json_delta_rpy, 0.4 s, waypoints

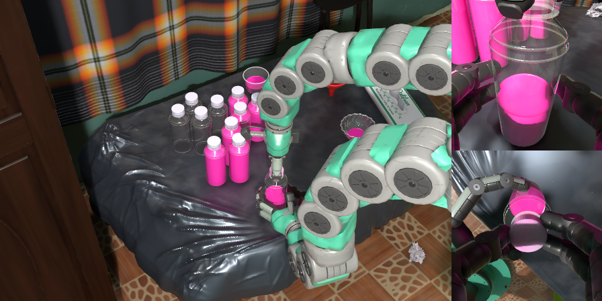R 745 62 148, 0 0 -100, 61 -79 0, 24, tips 0 -21 145, 12 20 146, -12 20 146. L 743 63 68, 82 -52 -24, -54 -84 0, 46, tips 0 31 145, 12 -31 147, -12 -32 147. Camera 177 814 1240, 47 -48 -74, -74 -67 -3

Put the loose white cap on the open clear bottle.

{"right": {"position": {"x": -0.1, "y": -0.9, "z": -2.6}, "rotation": {"roll": -0.6, "pitch": -0.2, "yaw": -49.5}, "grip": 0.07, "thumb": {"thumb_x": 0.0, "thumb_y": 24.7, "thumb_z": -10.8}, "index": {"index_x": 0.0, "index_y": -19.7, "index_z": -6.9}, "middle": {"middle_x": 0.0, "middle_y": -17.3, "middle_z": -6.2}}, "left": {"position": {"x": -0.7, "y": 0.4, "z": -0.1}, "rotation": {"roll": -0.1, "pitch": 0.1, "yaw": 0.1}, "grip": 0.24, "thumb": {"thumb_x": 0.0, "thumb_y": -25.4, "thumb_z": -8.5}, "index": {"index_x": 0.0, "index_y": 20.9, "index_z": -5.3}, "middle": {"middle_x": 0.0, "middle_y": 21.5, "middle_z": -5.3}}}
